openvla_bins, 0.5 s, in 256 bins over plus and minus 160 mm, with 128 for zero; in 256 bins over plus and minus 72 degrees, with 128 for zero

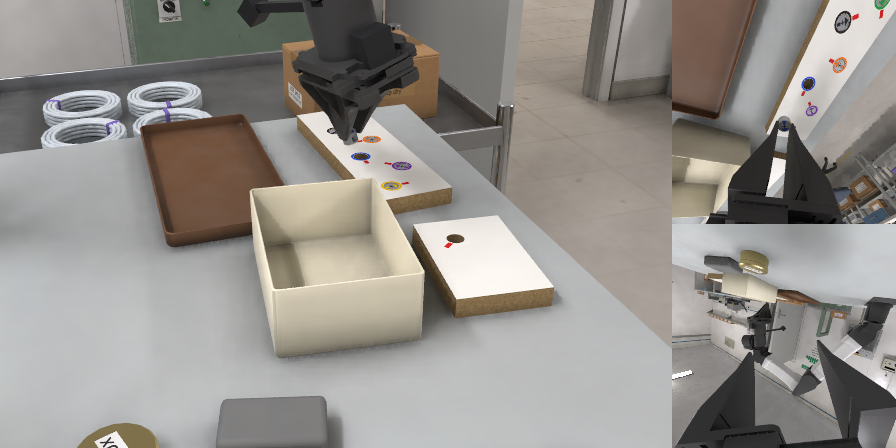R -235 84 342, 34 -22 91, -89 22 39, 75. L 11 -95 759, 26 80 54, 80 -49 34, 14. Camera 363, -1 -87 -49

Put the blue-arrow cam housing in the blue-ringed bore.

128 128 128 128 128 128 255 136 123 167 144 166 162 13
